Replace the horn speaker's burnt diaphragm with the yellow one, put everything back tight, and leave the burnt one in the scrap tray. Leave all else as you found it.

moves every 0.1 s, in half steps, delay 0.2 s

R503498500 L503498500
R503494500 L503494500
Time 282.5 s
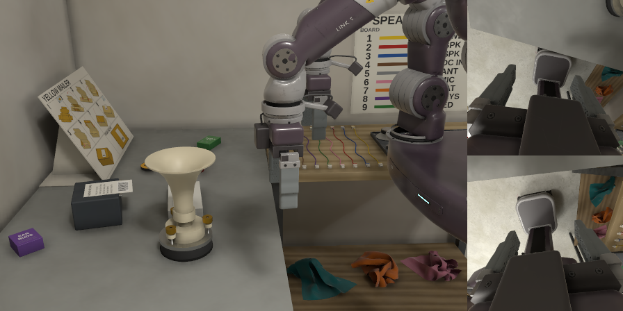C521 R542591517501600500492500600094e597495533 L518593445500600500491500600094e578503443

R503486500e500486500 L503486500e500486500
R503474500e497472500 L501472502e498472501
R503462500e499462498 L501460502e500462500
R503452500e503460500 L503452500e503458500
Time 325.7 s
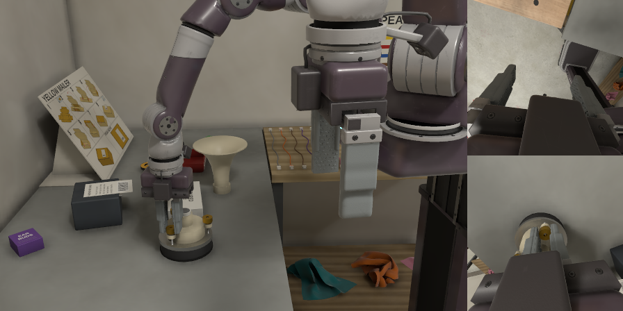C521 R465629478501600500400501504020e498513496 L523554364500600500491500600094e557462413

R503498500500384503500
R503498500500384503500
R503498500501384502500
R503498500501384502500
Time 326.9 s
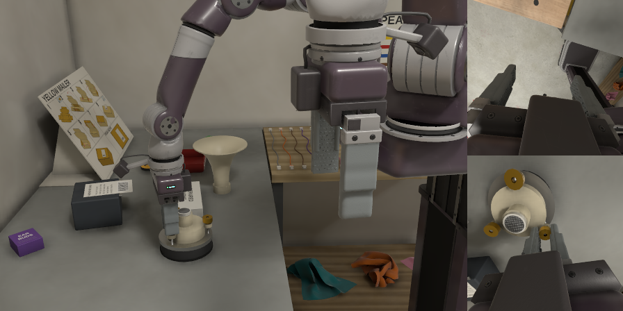C521 R465629478500600500527500404020e499513496 L523554364500600500491500600094e557462413

R500500503500618500500
R500498503500616500500
R501498502498616501500
R501498502498618501500
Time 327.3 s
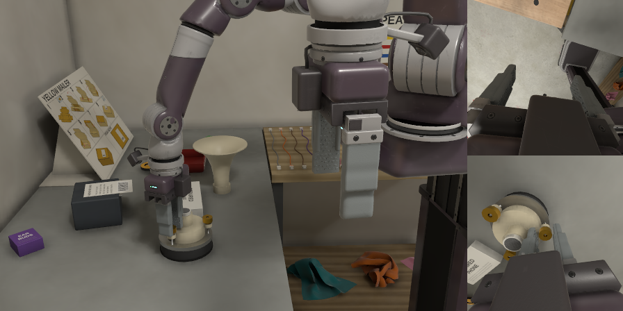C521 R465629478500600500447500415028e498513495 L523554364500600500491500600094e557462413

R503498500499618498500
R501498502499616498500
R501498502499616498500
R503498503499616498500
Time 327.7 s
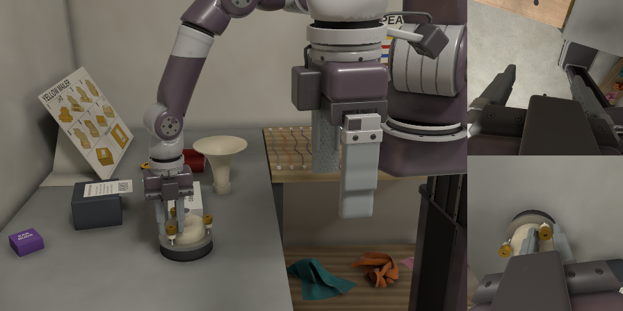C521 R465629478500600500401500488028e498512495 L523554364500600500491500600094e557462413

R503500503499616498500
R503500503500618500500
R503498503500618500500
R503498500497616500500
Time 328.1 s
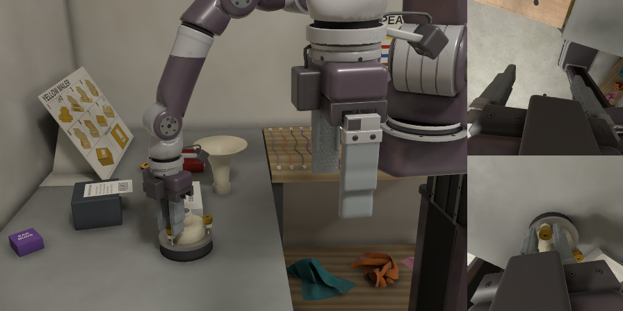C521 R465629478500600500428500570028e498513495 L523554364500600500491500600094e557462413

R501498502497616500500
R501498502499616498500
R501498502499616498500
R503498503500616500500
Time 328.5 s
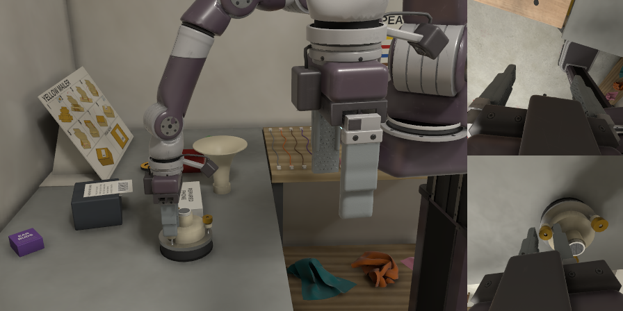C521 R465629478500600500510500599028e498513495 L523554364500600500491500600094e557462413

R503498503500618500500
R501498502497618500500
R501498502497616500500
R501498502500616500500
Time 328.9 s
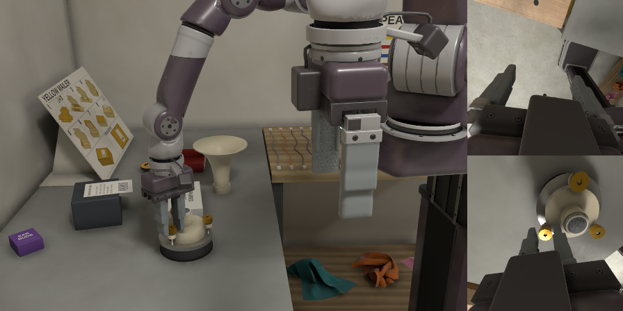C521 R465629478500600500577500563028e498513495 L523554364500600500491500600094e557462413

R501498502500616500500
R501498502500616500500
R501498502499600498487
R501500502498518501500
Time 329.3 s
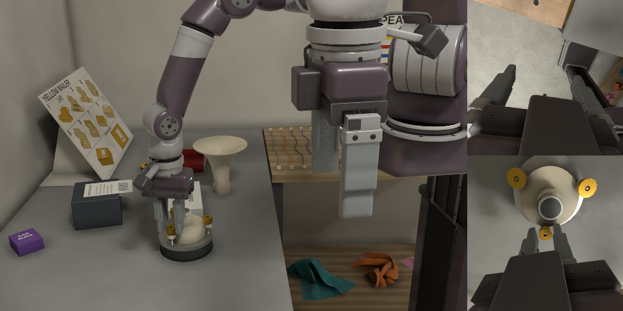C521 R465629478500600500598500479028e498513495 L523554364500600500491500600094e557462413

R503498503500430503500
R503498503501390502500
R503498503503382500494
R503498503501382502500
